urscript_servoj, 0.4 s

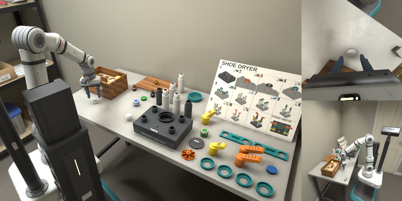R joints 62 4 128 0 48 -20, 230 -324 52, 0 -1 -100, 67 74 -1, 52. Torso joints 305. Base. Camera -858 155 752, 64 -54 -55, -67 -74 -4
servoj([1.0873, 0.0618, 2.2339, -0.0026, 0.8359, -0.3461])
rq_move(135)
set_torso([0.305])
set_base([0.000, 0.000, 0.0000])

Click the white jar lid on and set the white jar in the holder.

servoj([1.0895, 0.1187, 2.2781, -0.0029, 0.7366, -0.3479])
set_base([0.000, 0.000, -0.0004])
